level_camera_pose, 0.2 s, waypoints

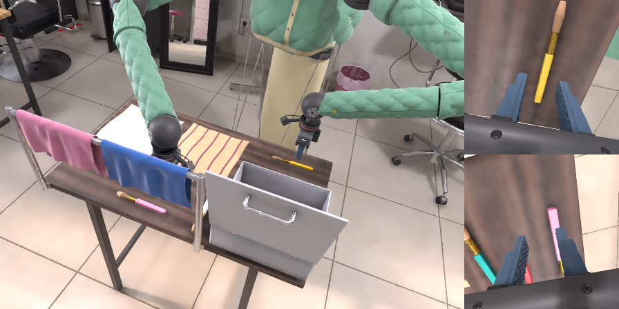R -127 797 666, -3 100 -9, -35 -10 -93, 34. L 327 818 887, 0 100 0, 35 0 94, 36. Camera 1653, 7 69 72, 100 -10 0
R468699417497600491465490407034 L582705472500600500535500594036

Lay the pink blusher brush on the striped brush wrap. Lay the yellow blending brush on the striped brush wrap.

R468718410497600491465491407034 L582718473500600500534500594036
